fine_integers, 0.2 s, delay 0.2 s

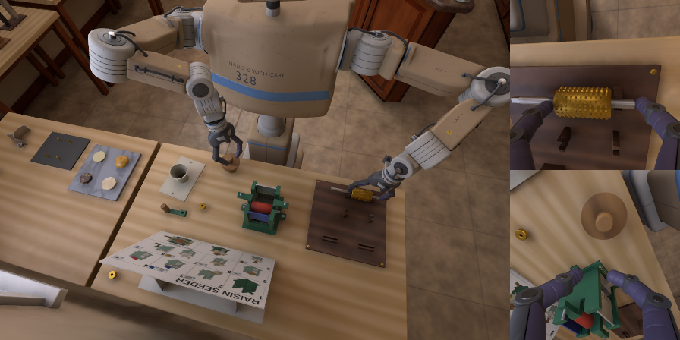R 287 -76 144, 15 21 -97, -82 58 0, 28, tips 0 -23 146, 0 22 146. L 262 407 45, 0 -14 -99, -2 99 -14, 99, tips 0 57 146, 0 -58 147. Base. Camera 706 153 913, -45 -16 -88, -26 97 -4
28673,-7626,14386,-13404,25812,1736,2826,0,-2263,14615,0,2222,14621,26168,40722,4529,253,-31323,2277,9860,0,5677,14609,0,-5843,14684,0,0,0

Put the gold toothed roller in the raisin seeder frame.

28658,-7609,14390,-13407,25811,1735,2836,0,-2285,14621,0,2232,14615,26131,40674,4469,256,-31325,2277,7762,0,3914,14702,0,-2986,14674,1,1,1
